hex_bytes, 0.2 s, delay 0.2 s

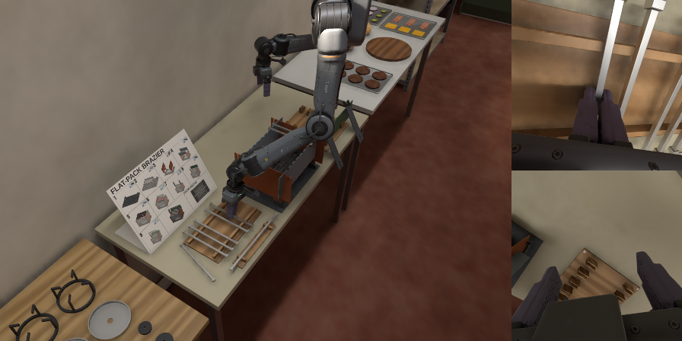R 33 1156 1754, 0 100 0, -28 0 96, 94. L -102 1364 1164, -14 97 -21, -53 -26 -81, 7. Base. Camera 1389, 0 69 72, 100 0 0

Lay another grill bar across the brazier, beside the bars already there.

8008008008008008000007FC8416F6816804802FFF800800800
